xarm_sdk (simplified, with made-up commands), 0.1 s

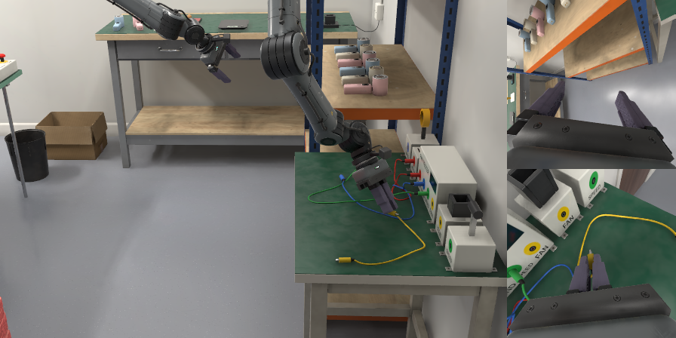R 164 -531 60, 8 -61 -78, -99 -13 0, 11. L 212 269 257, 71 0 -71, -66 -35 -66, 94. Base. Camera -935 -1464 833, 53 74 -42, 81 -59 -2
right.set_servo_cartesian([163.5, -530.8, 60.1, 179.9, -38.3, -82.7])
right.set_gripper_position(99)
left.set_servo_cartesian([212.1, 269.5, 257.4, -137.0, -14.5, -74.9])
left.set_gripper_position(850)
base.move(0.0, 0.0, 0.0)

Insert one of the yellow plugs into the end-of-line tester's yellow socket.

right.set_servo_cartesian([183.7, -527.2, 61.2, 179.9, -38.1, -68.4])
right.set_gripper_position(0)
left.set_servo_cartesian([212.3, 269.4, 257.5, -137.0, -14.5, -74.9])
base.move(-0.1, 0.1, 0.0)
